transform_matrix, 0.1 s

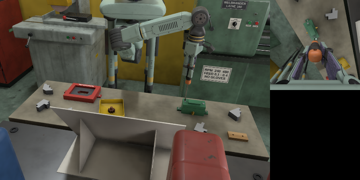R 611 269 1125, -1 0 -100, 81 -59 -1, 31. Base. Camera 1521 4 1594, -84 2 -54, 0 100 3
matrix: 0.586 0.811 -0.008 0.611 0.811 -0.586 0.002 0.269 -0.003 -0.007 -1.000 1.125; gripper: 0.031
base: 0.000 0.000 0.000

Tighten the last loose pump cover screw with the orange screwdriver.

matrix: 0.917 0.399 -0.005 0.609 0.399 -0.917 -0.004 0.270 -0.006 0.002 -1.000 1.122; gripper: 0.022
